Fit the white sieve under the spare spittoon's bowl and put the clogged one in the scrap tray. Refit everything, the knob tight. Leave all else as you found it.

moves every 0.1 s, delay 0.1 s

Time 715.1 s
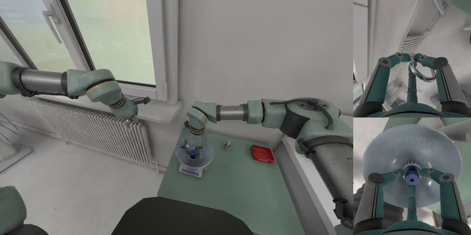C539 R521624336501600500598499479038t500474646i524514646m477513646e583548307 L451583355502585553568538437014t500515647i513493646m487493646e385521299

R500499498500568500500 Lt498478487
R501499498500567500500 Lt498478487
R501499498500567500500 Lt498478487
R501499499500567500500 Lt498478488
R501498499501568500500 Lt498478488
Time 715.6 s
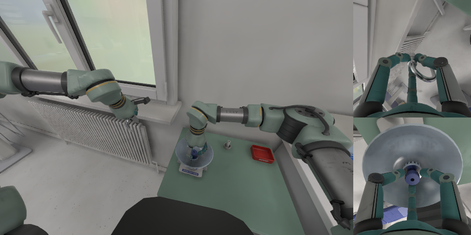C539 R521624336500600500534499406038t500474646i524514646m477513646e584554307 L451583355502585553568538437014t500515646i513493646m487493646e385521299

R501498499501568500500t500502500i499499500m502499500 Lt498478487
R501498499500568500500t500504500i497498500m504498500 Lt498478487i483512489
R501499498500566500500e500521499 Lt498478487
R501499499500549500500t500504500i497498500m504498500 Lt498478488
R501499498500527500500t500504500i497498500m504498500 Lt498478488
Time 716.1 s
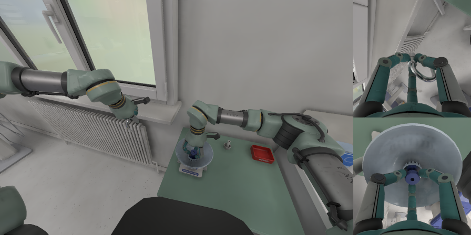C539 R521624336500600500439500421031t500477646i521512646m480511646e585561307 L451583355502585553568538437014t500515646i513493646m487493646e385521299

Rt500504500i497498500m504498500 Lt498478488
R501499499500501500500t500501500i500501500m500499500 Lt498478487
R500499498500482500500t500505498i494497498m507495497 Lt498478487
R501499498500460500500t500511495i487493494m514491493 Lt498478487
R500499498500442500500t500515493i481489490m519488489 Lt498478488
